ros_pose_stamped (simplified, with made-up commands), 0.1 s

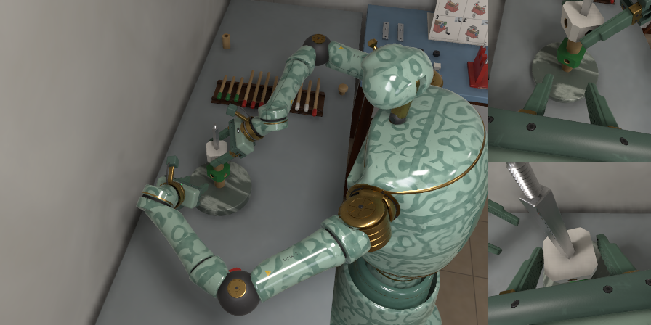R 579 104 186, 68 40 -62, 52 -86 1, 74. L 573 225 179, 2 -79 -62, -100 -2 0, 46. Base. Camera 88 863 1232, 29 -56 -77, -89 -45 -1
right_pose: {position: {x: 0.5787, y: 0.1045, z: 0.1857}, orientation: {x: -0.866, y: -0.243, z: -0.422, w: 0.114}}
right_gripper: {position: 0.0736}
left_pose: {position: {x: 0.5728, y: 0.2247, z: 0.1787}, orientation: {x: 0.643, y: -0.627, z: 0.313, w: 0.308}}
left_gripper: {position: 0.0462}
base: {forward: 0.0000, left: 0.0000, turn_left: 0.000}

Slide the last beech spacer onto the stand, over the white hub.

right_pose: {position: {x: 0.5766, y: 0.1033, z: 0.1880}, orientation: {x: -0.866, y: -0.243, z: -0.423, w: 0.113}}
left_pose: {position: {x: 0.5725, y: 0.2246, z: 0.1791}, orientation: {x: 0.643, y: -0.629, z: 0.314, w: 0.304}}
left_gripper: {position: 0.0862}
base: {forward: -0.0001, left: 0.0000, turn_left: 0.000}
